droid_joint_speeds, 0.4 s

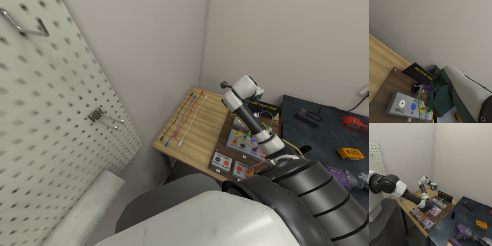R joints 5 45 112 -3 -104 56, 381 -534 191, -13 -28 -95, 50 -85 18, 0, tips 18 35 106, 19 56 108, 7 45 62, -10 43 55, -22 42 51. Torso joints 422. Base. Head -22 53. Camera 61 -33 666, 55 -22 -81, -37 -93 0

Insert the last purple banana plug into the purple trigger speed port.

[-0.02, 0.00, 0.06, -0.02, -0.05, 0.01, 1.00, 0.000, 0.000, 0.000, 0.000, 0.000, 0.000, 0.000, 0.000, 0.000, 0.000, 0.000, 0.000, 0.000, 0.000, 0.000, 0.000, -0.041, 0.059, -0.157, 0.00, 0.00]
